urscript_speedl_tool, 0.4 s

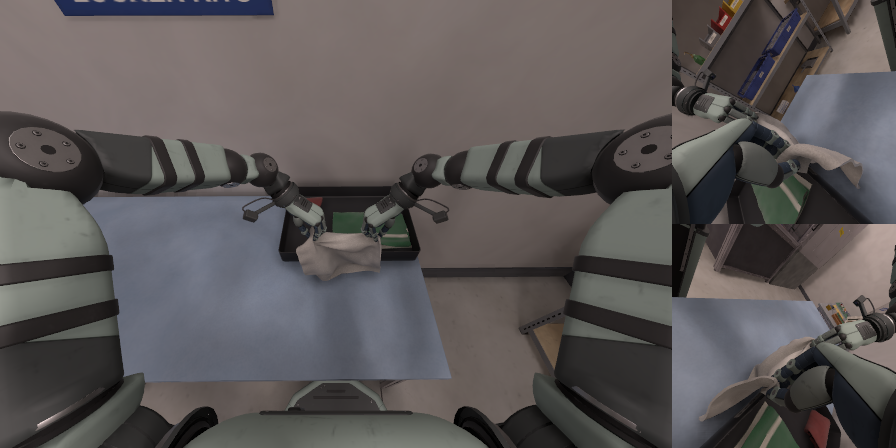R 102 463 344, -1 100 0, -96 -1 -27, 2, tips 12 29 105, 19 40 105, 3 46 106, -11 38 102. L -65 462 348, 0 100 0, -97 0 26, 3, tips 14 -33 103, 18 -50 106, 3 -47 105, -11 -43 102. Base. Head 0 50. Camera 1468, 0 77 64, 100 0 0

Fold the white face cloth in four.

speedl(in_tool([0.082, 0.111, 0.050, 0.00, 0.00, 0.00]), a=5) # right
rq_move(255) # right
set_thumb([0.000, 0.000, 0.000]) # right
set_index([0.000, 0.000, 0.000]) # right
set_middle([0.000, 0.000, 0.000]) # right
set_ring([0.000, 0.000, 0.000]) # right
speedl(in_tool([0.126, 0.054, 0.049, 0.00, 0.00, 0.00]), a=5) # left
rq_move(255) # left
set_thumb([0.000, 0.000, 0.000]) # left
set_index([0.000, 0.000, 0.000]) # left
set_middle([0.000, 0.000, 0.000]) # left
set_ring([0.000, 0.000, 0.000]) # left
set_base([0.000, 0.000, 0.000])
set_head([0.00, 0.00])
